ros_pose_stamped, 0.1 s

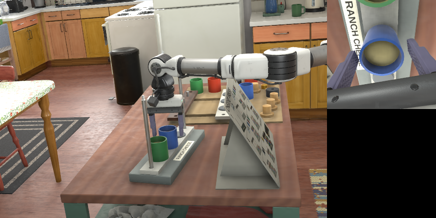R 852 197 951, 0 0 -100, 100 2 0, 79. Base. Camera 530 1575 1501, 22 -92 -31, -98 -20 -10
pose: {position: {x: 0.8521, y: 0.1972, z: 0.9511}, orientation: {x: -0.700, y: -0.714, z: -0.002, w: 0.001}}
gripper: {position: 0.0786}
base: {forward: 0.0000, left: 0.0000, turn_left: 0.000}

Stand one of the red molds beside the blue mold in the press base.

pose: {position: {x: 0.8520, y: 0.1962, z: 0.9700}, orientation: {x: -0.700, y: -0.714, z: -0.002, w: 0.001}}
